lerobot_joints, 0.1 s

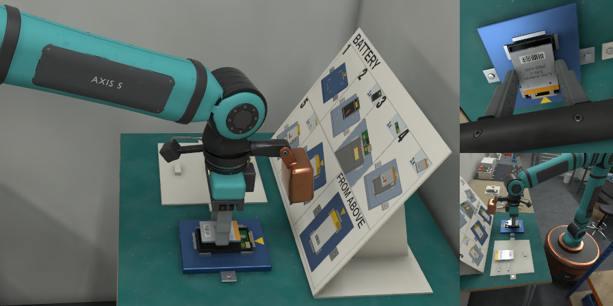R joints 9 3 109 0 68 14, 654 -93 46, 0 0 -100, 39 92 0, 47. Camera 212 -779 716, 46 70 -54, 86 -50 7
{"j1.pos": 8.9, "j2.pos": 2.5, "j3.pos": 109.1, "j4.pos": 0.0, "j5.pos": 68.4, "j6.pos": 14.1, "grip.pos": 43}

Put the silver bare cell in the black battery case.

{"j1.pos": 8.9, "j2.pos": 2.5, "j3.pos": 109.4, "j4.pos": 0.0, "j5.pos": 68.1, "j6.pos": 14.1, "grip.pos": 40}
